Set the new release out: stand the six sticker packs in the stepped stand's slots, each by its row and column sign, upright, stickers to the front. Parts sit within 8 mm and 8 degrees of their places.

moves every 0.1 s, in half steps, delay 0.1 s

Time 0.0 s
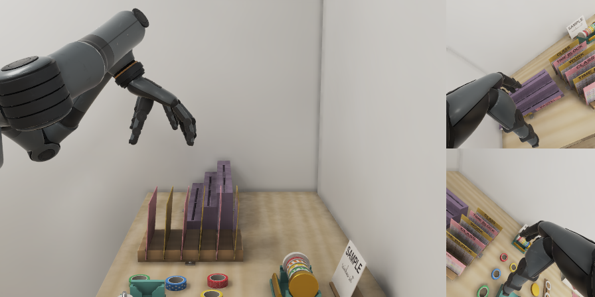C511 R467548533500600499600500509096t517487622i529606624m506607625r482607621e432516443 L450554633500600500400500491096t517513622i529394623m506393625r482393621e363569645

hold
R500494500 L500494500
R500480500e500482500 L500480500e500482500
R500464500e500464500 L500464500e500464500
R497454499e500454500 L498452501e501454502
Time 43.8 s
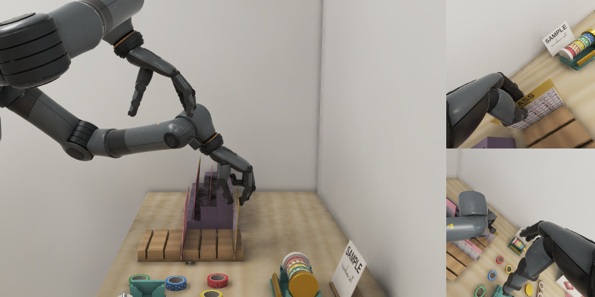C511 R467533533500600499600500509096t517487622i529606623m506607625r482607621e432501443 L507592574500600500400500499008t517466623i525442624m506441624r487460567e403562613

Lt500497500i500504500m500504500
Lt500497500i500505500m500504500
L498496501t500497500i500504500m500504500
L498492501t500497500m500504500
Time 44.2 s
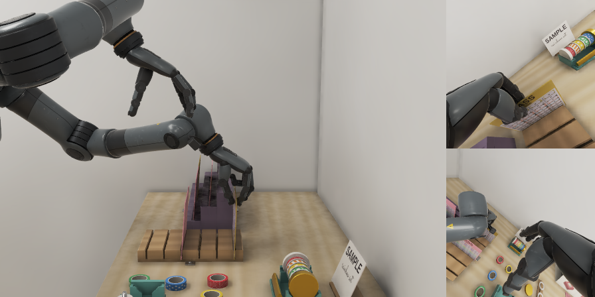C511 R467533533500600499600500509096t517487622i529606623m506607625r482607621e432501443 L507592574500600500400500499001t517463623i524446625m506446624r487460567e403562613

L500484500m500500499
L500472500t501491497i500504498m500502498r500500498
L500464500t502486495i499507497m500505497r500500497
L500464500t502486494m500506497
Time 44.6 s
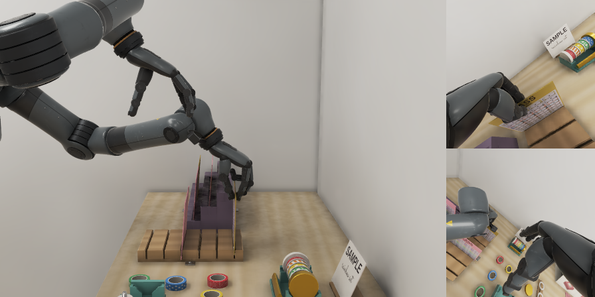C511 R467533533500600499600500509096t517487622i529606623m506607625r482607621e432501443 L507588574500600500400500499000t517462623i524447625m506447624r487460566e404561613

L500472500t502486495i499509497m500507497r500500497
L500484500r500500497
L500494500
L500498500r500500497
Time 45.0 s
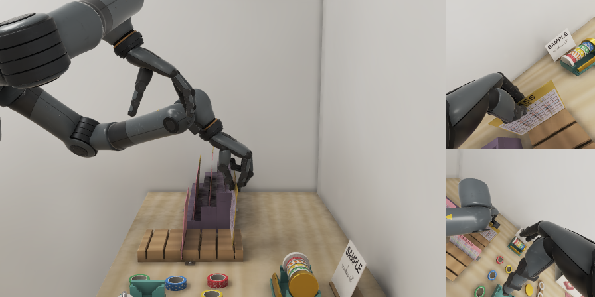C511 R467533533500600499600500509096t517487622i529606623m506607625r482607621e432501443 L507583574500600500400500499000t517461623i524448625m506448624r487460562e405560614

hold
hold
L500480500r500499498
L499456503
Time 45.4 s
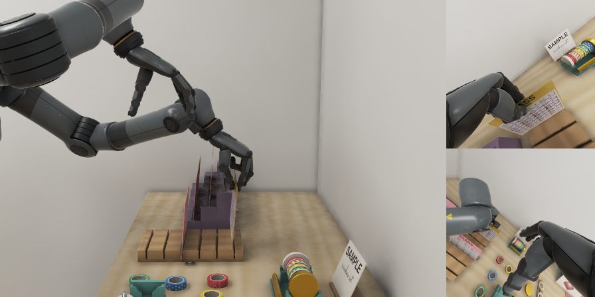C511 R467533533500600499600500509096t517487622i529606623m506607625r482607621e432501443 L507582574500600500400500499000t517461623i524448625m506448624r487460560e405559614

L499428515
L497412531m500505498r500499498
L495416555
L495430579
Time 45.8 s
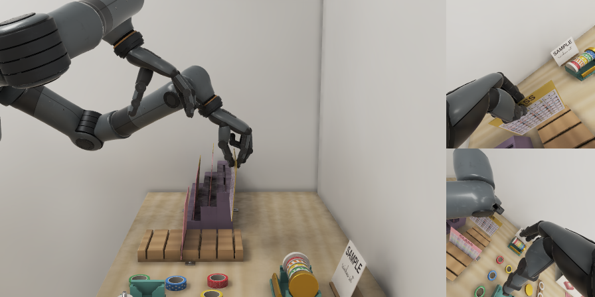C511 R467533533500600499600500509096t517487622i529606623m506607625r482607621e432501443 L507567578500600500400500499000t517461623i524448625m506448624r487458557e408555616

L494446592500500500500e488472547
L494456598501502497500
L494464603
L492470603501500497500
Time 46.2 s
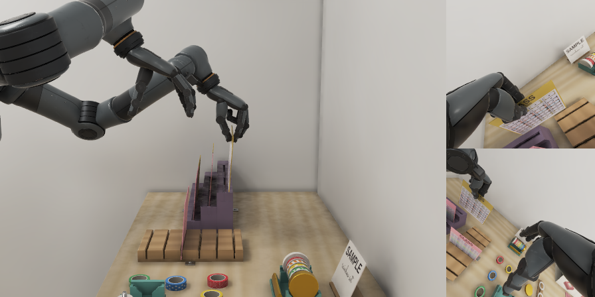C511 R467533533500600499600500509096t517487622i529606623m506607625r482607621e432500443 L505555599501600500400501500000t517461623i524448625m506447624r487458557e405549625

L492474603501500497500
L493478605500502496500
L493482607502502495500
L493486607
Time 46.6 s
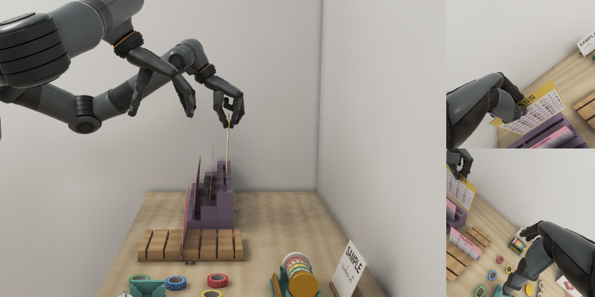C511 R467533533500600499600500509096t517487622i529606623m506607625r482607621e432500443 L504550622504600501400504501000t517461623i524448625m506447624r487458557e400546633

L493490607501500497500
L493492607500500496500
L493498605
L494504605501500497500
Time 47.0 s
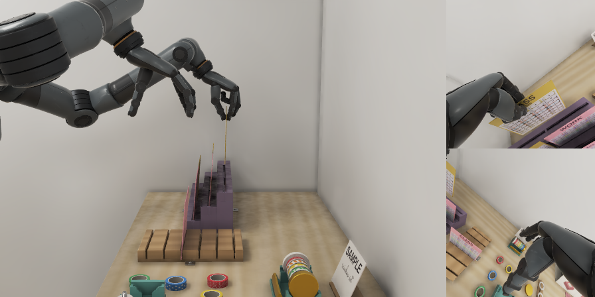C511 R467533533500600499600500509096t517487622i529606623m506607625r482607621e432500443 L502548646506600501400506501000t517461623i524448625m506447624r487458557e396543639

L494514605
L496528598
L498544574
L499554543
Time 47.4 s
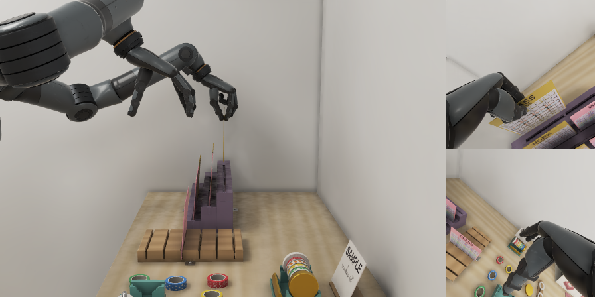C511 R467533533500600499600500509096t517487622i529606623m506607625r482607621e432500443 L500553667507600502400507501000t517461623i524448625m506447624r487458557e394539642

L500546517
L499528503
L499514498
hold
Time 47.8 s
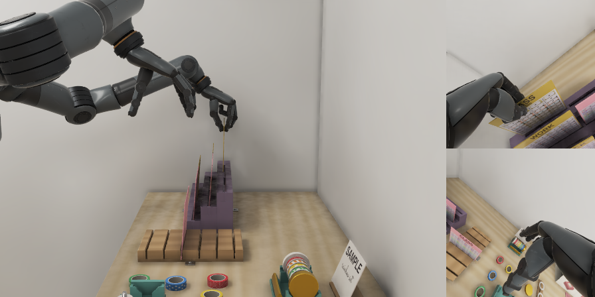C511 R467533533500600499600500509096t517487622i529606623m506607625r482607621e432500443 L500561671507600502400507501000t517461623i524448625m506447624r487458557e394540641

hold
hold
L501510504
L502518506500498500500
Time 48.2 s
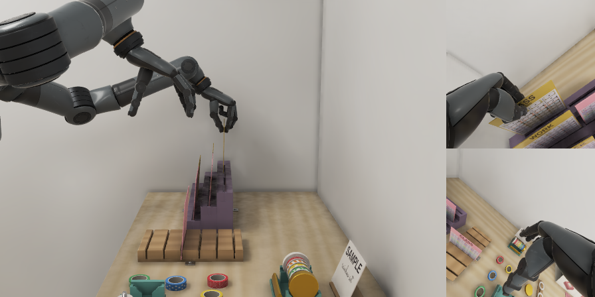C511 R467533533500600499600500509096t517487622i529606623m506607625r482607621e432500443 L501562671507600502400507501000t517461623i524448625m506447624r487458557e394541641

L503520503
L500516500
L499514496
L500512494
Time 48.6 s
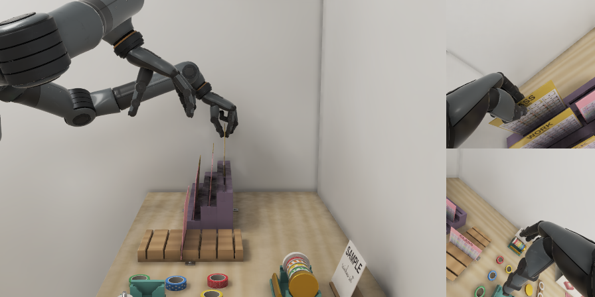C511 R467533533500600499600500509096t517487622i529606623m506607625r482607621e432500443 L501566672507600502400507500000t517461623i524448625m506447624r487458557e393542641

L501514497497500499500
L500520504494500500500
L500522511492500501500
L500520513494500500500
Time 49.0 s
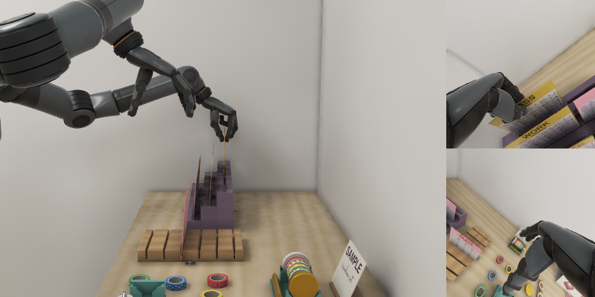C511 R467533533500600499600500509096t517487622i529606623m506607625r482607621e432500443 L501570672507600499400507500000t517461623i524448625m506447624r487458557e393543640

L500510506496500500500
hold
hold
hold
L500506500t501490496i499506497m500504498r500499500
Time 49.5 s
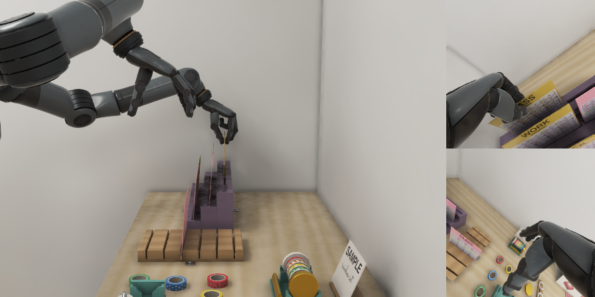C511 R466533533500600499600500509096t517487622i529606623m506607625r482607621e432500443 L501571673507600496400507500000t517461623i524448625m506447624r487458557e394543640

Lt500497499i500502499m500501499
Lt500501500i500499500m500499500r500501500
Lt500501500i500499500m500498500r500501500
L500502500t500502500i500498500m500498500
L500496500t500502500i500498500m500497500
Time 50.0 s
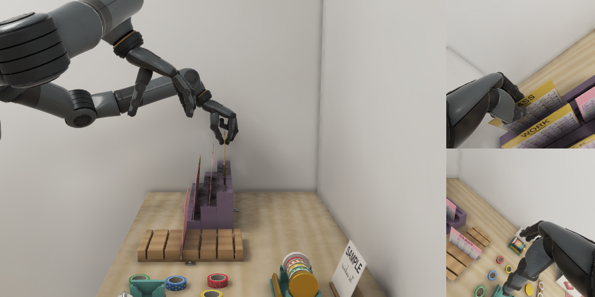C511 R466533533500600499600500509096t517487622i529606623m506607625r482607621e432500443 L501572673507600496400507500000t516463623i524446625m506446624r487458557e394543640

L499476498t500506500i501492500m500494500r500500502
L499454492t500509500i501489500m500490500r500501505
L496430474t501507501r500501507
L495416453m500494501r500501506
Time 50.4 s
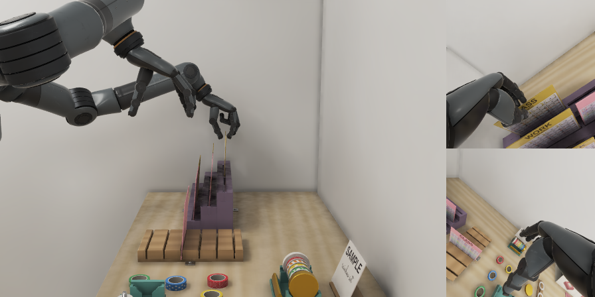C511 R467533533500600499600500509096t517487622i529606623m506607625r482607621e432500443 L501565672507600496400507500015t516470623i525438625m506438624r487459560e395541640

L493422430r500500505
L490440412501500502500
L485464399r500500502
L481480394501500502500
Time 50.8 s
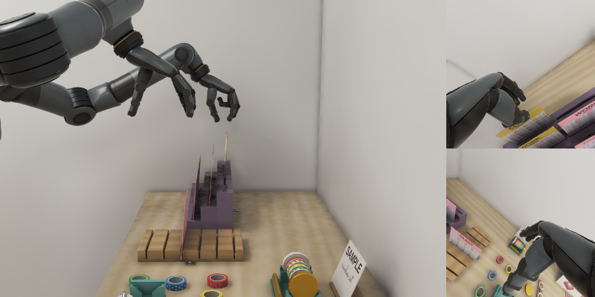C511 R467533533500600499600500509096t517487622i529606623m506607625r482607621e432500443 L499550655507600497400507500021t517472624i525435625m506434625r487460566e393541641

L479494393501500504500r500500501
L479504393
L475514394500500504500
L473522393500500504500
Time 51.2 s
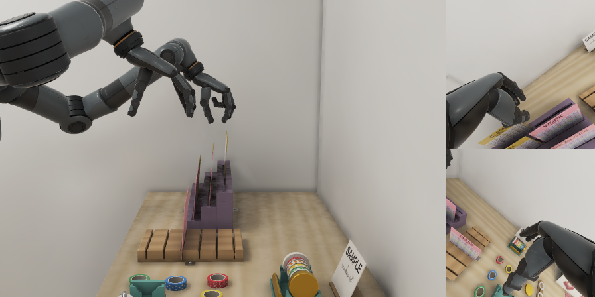C511 R467533533500600499600500509096t517487622i529606623m506607625r482607621e432500443 L495549632505600498400505500021t517472624i525434625m506434625r487460567e391547639

L472528397501500504500e493524488
L470534398501500504500
L469538401501500504500
L468542403501500504500
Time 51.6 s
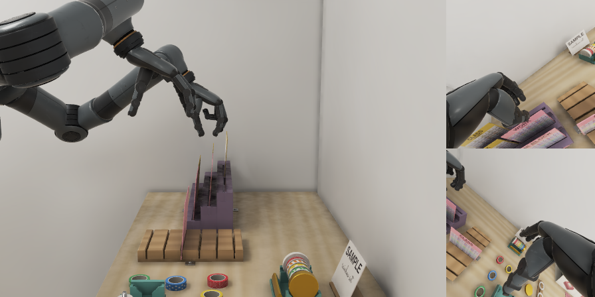C511 R467533533500600499600500509096t517487622i529606623m506607625r482607621e432500443 L489556609503600499400503499021t517472624i525434625m506434625r487460567e390553636

L467548408
L466554408500500504500
L465558413
L466560416
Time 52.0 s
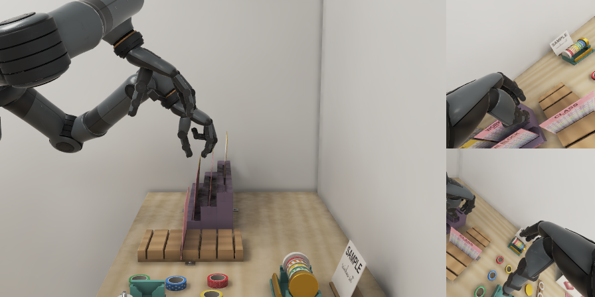C511 R467533533500600499600500509096t517487622i529606623m506607625r482607621e432500443 L482567588500600500400500499021t517472624i525434625m506434625r487460567e389560631

L471558430
L478556446
L486542469
L493528488
